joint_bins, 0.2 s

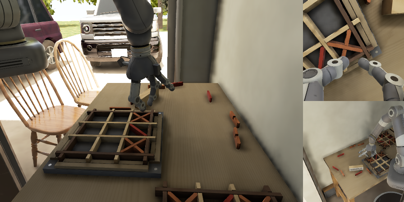R joints 59 34 22 126 -26 24 -45, 414 -256 98, 9 4 -100, 95 29 10, 18, tips 0 -21 176, 30 122 159, 0 20 179, -30 123 158. Torso joints 880. Base. Camera 92 -755 396, 51 74 -44, 82 -58 -3

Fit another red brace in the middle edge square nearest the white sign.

108 135 134 115 116 138 130 30 128 128 128 128 128 128 128 128 128 128 127 128 128 128 128 128
